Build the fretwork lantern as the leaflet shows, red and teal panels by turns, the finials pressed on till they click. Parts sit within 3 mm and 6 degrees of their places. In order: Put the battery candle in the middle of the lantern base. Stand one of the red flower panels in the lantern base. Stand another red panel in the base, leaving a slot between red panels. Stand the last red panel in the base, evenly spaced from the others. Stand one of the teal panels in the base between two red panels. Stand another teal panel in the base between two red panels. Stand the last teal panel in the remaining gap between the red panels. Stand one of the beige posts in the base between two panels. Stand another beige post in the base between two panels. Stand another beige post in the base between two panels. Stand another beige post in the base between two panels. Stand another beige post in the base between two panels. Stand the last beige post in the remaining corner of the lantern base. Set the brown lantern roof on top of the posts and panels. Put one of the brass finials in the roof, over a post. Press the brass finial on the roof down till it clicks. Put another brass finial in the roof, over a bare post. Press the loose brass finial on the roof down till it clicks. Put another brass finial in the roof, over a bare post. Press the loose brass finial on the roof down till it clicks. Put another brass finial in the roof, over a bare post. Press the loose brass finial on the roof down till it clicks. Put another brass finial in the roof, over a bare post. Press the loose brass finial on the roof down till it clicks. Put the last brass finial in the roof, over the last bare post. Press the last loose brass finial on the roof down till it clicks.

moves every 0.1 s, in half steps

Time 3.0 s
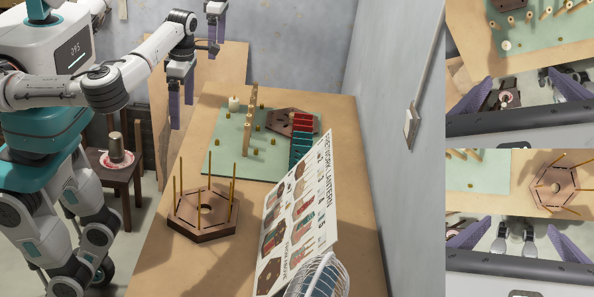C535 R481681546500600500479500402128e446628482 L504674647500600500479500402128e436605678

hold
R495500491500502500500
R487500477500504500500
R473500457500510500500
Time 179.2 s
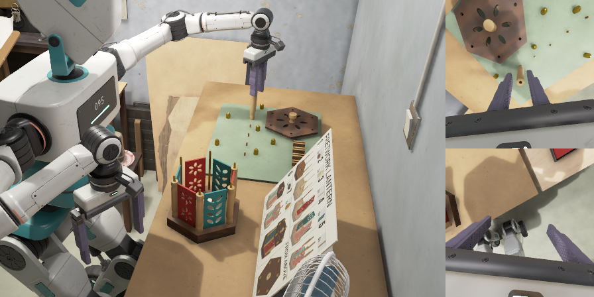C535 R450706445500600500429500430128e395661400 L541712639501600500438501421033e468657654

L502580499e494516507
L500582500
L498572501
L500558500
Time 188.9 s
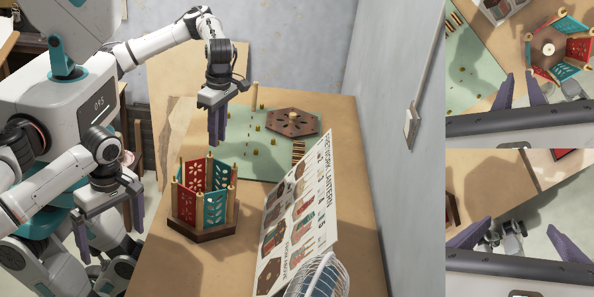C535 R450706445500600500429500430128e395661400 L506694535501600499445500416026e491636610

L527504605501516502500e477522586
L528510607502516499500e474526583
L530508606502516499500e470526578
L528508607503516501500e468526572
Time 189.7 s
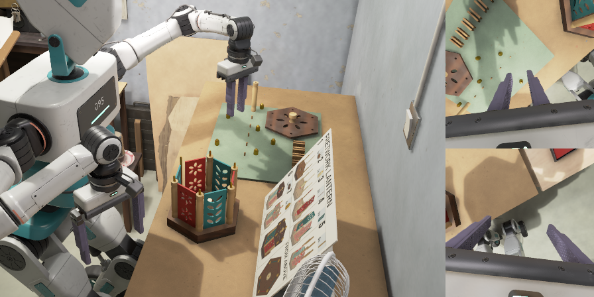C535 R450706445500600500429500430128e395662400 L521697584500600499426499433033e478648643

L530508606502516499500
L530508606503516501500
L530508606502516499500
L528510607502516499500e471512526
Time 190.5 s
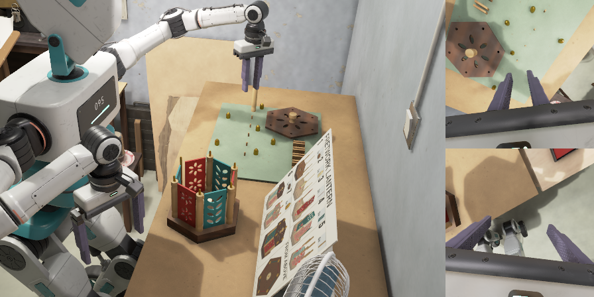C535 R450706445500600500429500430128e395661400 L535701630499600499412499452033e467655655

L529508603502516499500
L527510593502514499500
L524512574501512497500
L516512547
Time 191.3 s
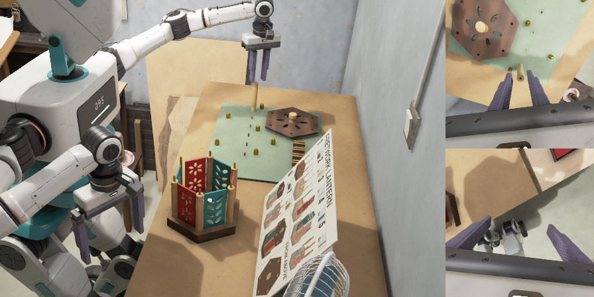C535 R450706445500600500429500430128e395661400 L542704653499600500407499463033e469656653

hold
L499510498
L499524498499500498500
L500544500e486506509
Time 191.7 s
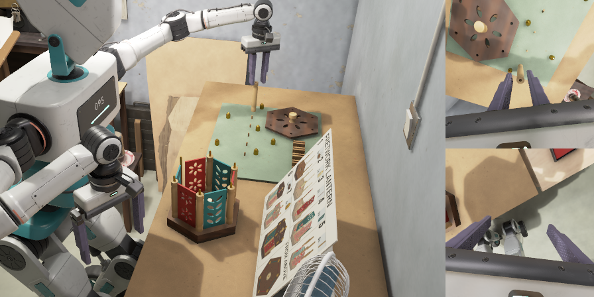C535 R450706445500600500429500430128e395661400 L542708653500600500407500463033e469657654

L500560500e488510509
L502572499
L500580500
L500574500
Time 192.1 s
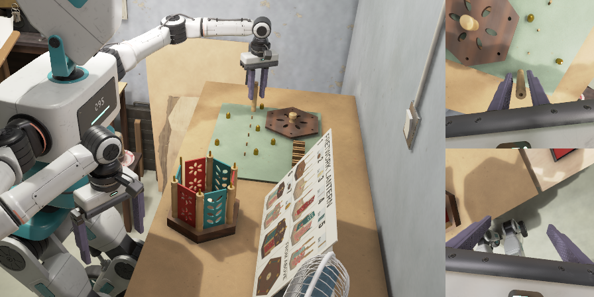C535 R450706445500600500429500430128e395662400 L542724653500600500407500463033e467660656

L500562500
L500542500
L500524500
L500510500
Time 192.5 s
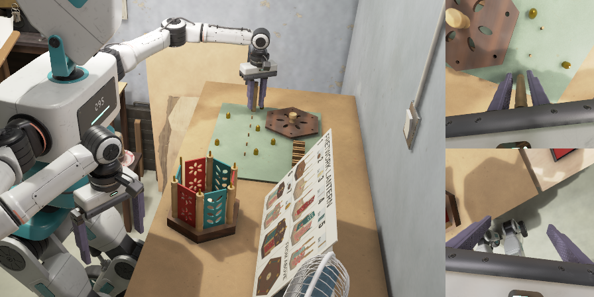C535 R450706445500600500429500430128e395662400 L542732653500600500407500463033e467663656

L500504500
hold
L500500500500500500467
hold
hold
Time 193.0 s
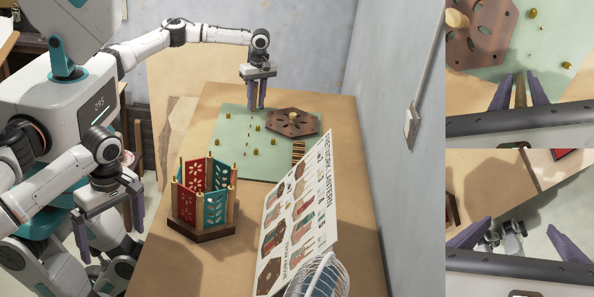C535 R450706445500600500429500430128e395662400 L542733653500600500407500463030e467663656

hold
hold
hold
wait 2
L500474500
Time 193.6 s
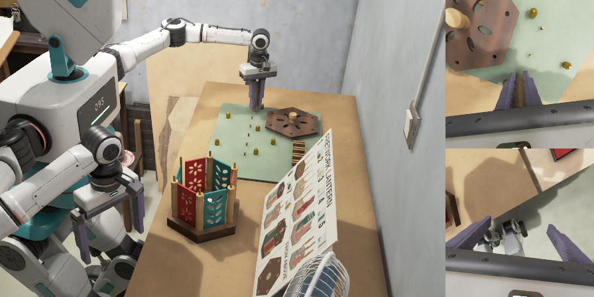C535 R450706445500600500429500430128e395662400 L542732653500600500407500463017e467663656

L498448494
L488438468500502500500
L474444437501506502500
L465456415501510502500
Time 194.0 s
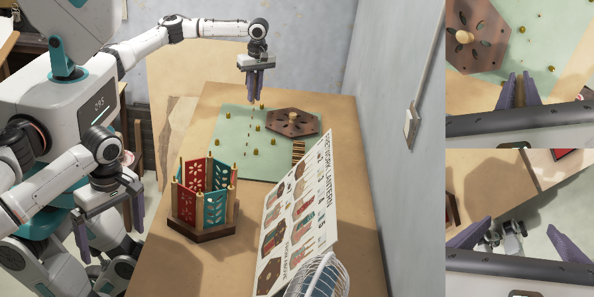C535 R450706445500600500429500430128e395662400 L538719644501600500406501466017e465661657

L460468406498510501500
L458474402498510501500e494488502
L458476401499512503500
L459476398499512503500
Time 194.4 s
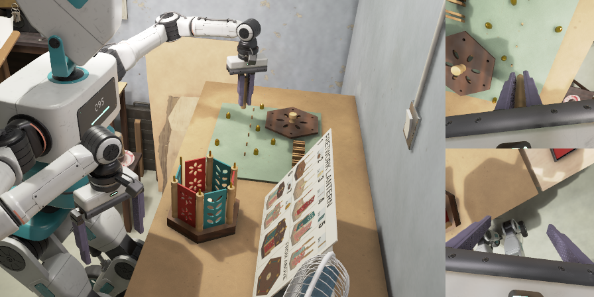C535 R450706445500600500429500430128e395662400 L529714623501600501403501474017e463660658

L459476398499512503500
L459474398499512503500
L459474398498510501500
L459476398496510501500
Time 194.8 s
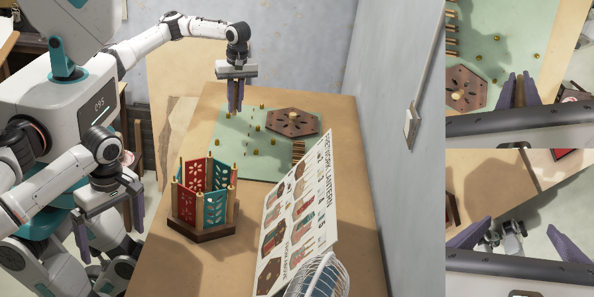C535 R450706445500600500429500430128e395662400 L519708602501600501402501482017e467657655

L458476401497512503500
L460476400499512503500e538468464
L460474400498510501500
L460474400498510501500
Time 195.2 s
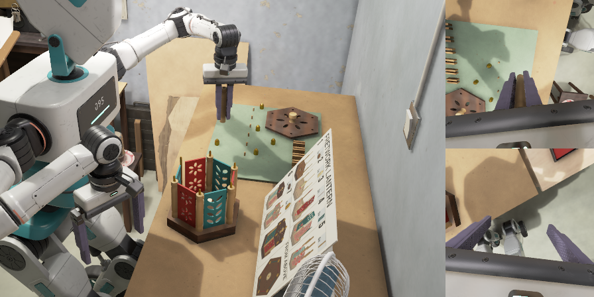C535 R450706445500600500429500430128e395661400 L510702580501600500400501490017e475651647

L460476400498512501500
L460476400498512501500
L458474402498510501500e538462432
L460474402500510500500e533456425
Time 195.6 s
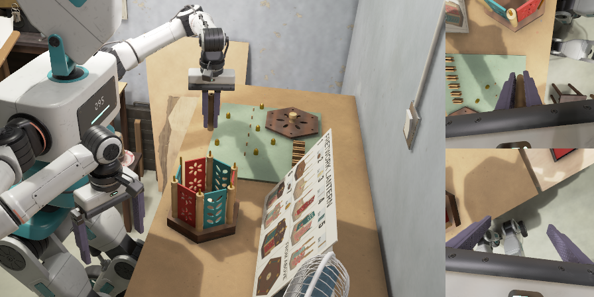C535 R450706445500600500429500430128e395661400 L500697559501600500400501498017e484644633

L460474402498512501500
L460474402498512501500
L460474402498510501500
L460476400498510501500e516468406
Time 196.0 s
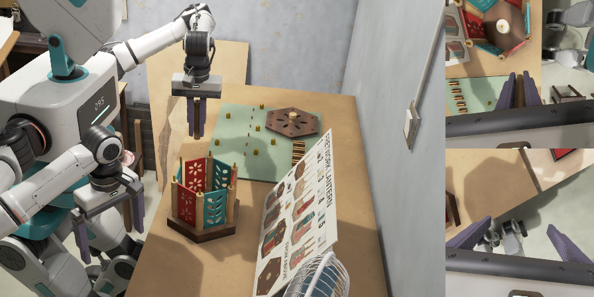C535 R450706445500600500429500430128e395662400 L491691537500600500400500507017e489636614

L460478402498512501500e507468407
L464486411498510501500
L470496426498508501500
L482510453
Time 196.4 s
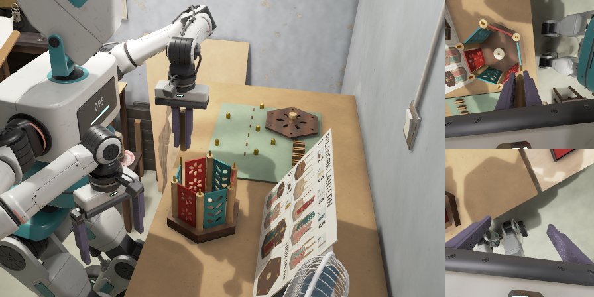C535 R450706445500600500429500430128e395662400 L483689520500600500401500514017e490631595

L492518479
L498514494
L500506500500502500500
hold
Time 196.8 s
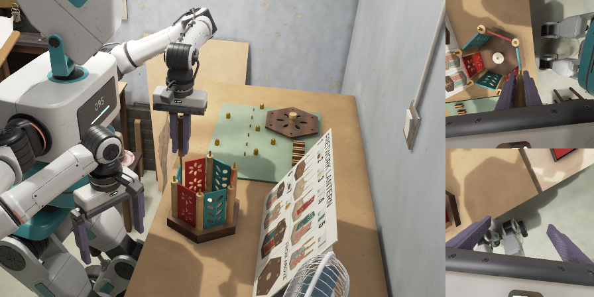C535 R450706445500600500429500430128e395662400 L482691518500600500401500515017e491632593

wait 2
L498502501
L496506501499500498500
L499508503
L499508503
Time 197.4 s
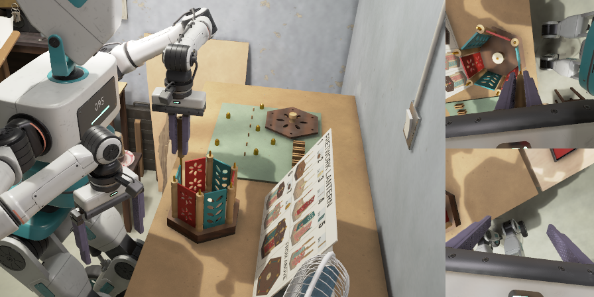C535 R450706445500600500429500430128e395662400 L482692518501600499401501515017e491632593

L500508500
L499508498
L500508500
L500508500
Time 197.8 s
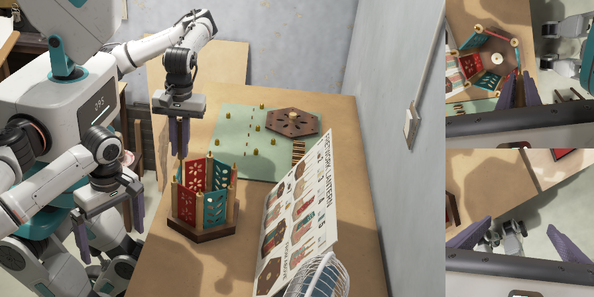C535 R450706445500600500429500430128e395662400 L482694518500600499401501515017e491633593

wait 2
L500500500
hold
L500502500
L500518500
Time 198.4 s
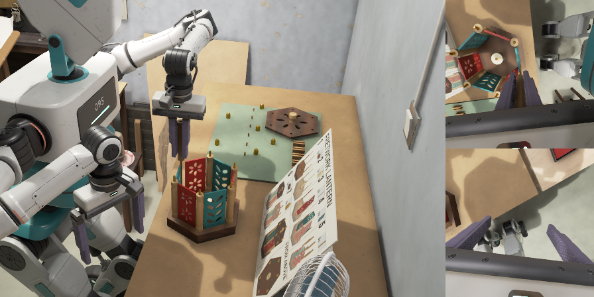C535 R450706445500600500429500430128e395662400 L482695518501600499401501515017e492634593

L500538500e504510500
L500562500e509520501
L500580500e515534499
L500590500e516540498
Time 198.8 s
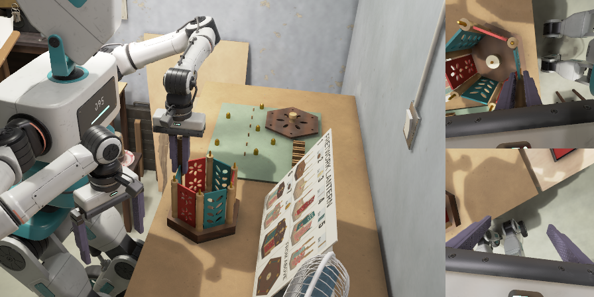C535 R450706445500600500429500430128e395662400 L482710518500600500401501515017e494638593

L500588500e515538499
L500576500
L500560500500500500500
L498540501
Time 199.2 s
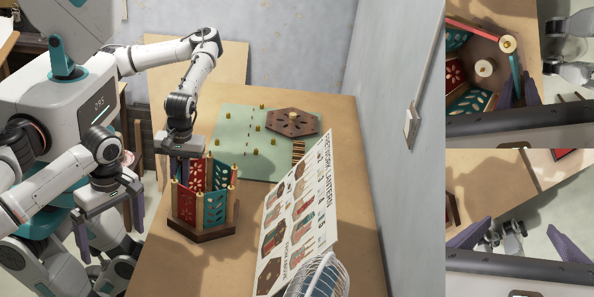C535 R450706445500600500429500430128e395662400 L482726518500600500401500515017e496646592

L500526500
L500512500
hold
hold
L500500500
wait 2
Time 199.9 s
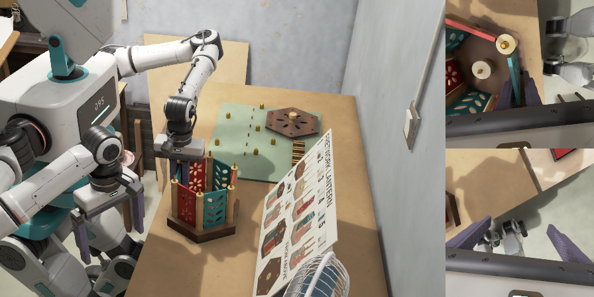C535 R450706445500600500429500430128e395662400 L482727518500600500401500515017e497648591

hold
L500500500500500500510
L500500500500500500509
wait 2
L500496500
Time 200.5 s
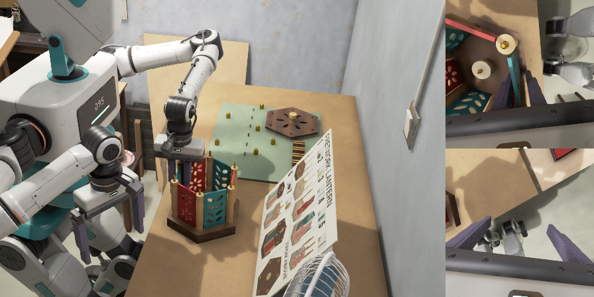C535 R450706445500600500429500430128e395662400 L481727518500600500401500515026e497648591

L500484500
L502466499
L501442502
L501426502
